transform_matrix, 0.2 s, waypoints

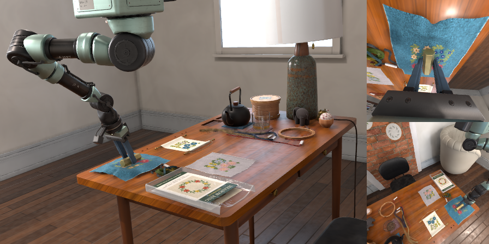R 270 282 769, 38 1 -92, -1 100 0, 26. Camera -685 -755 1254, 75 61 -25, 62 -78 -8
matrix: -0.924 -0.005 0.383 0.270 -0.004 1.000 0.005 0.282 -0.383 0.004 -0.924 0.769; gripper: 0.026

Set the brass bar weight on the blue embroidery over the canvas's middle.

matrix: -0.924 -0.007 0.383 0.270 -0.004 1.000 0.009 0.282 -0.383 0.007 -0.924 0.769; gripper: 0.042
